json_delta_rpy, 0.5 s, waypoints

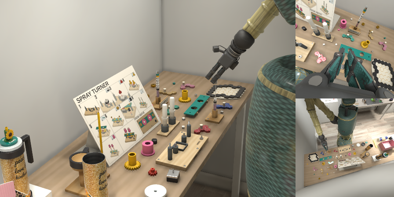R 648 -178 214, 48 31 -82, 54 -84 0, 11. Base. Camera -673 1050 926, 76 -50 -41, -56 -83 -3

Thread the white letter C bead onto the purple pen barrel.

{"arm": {"position": {"x": -0.1, "y": -0.1, "z": -5.5}, "grip": 0.00}, "base": {"forward": -0.1, "left": 0.0, "turn_left": 0.0}}
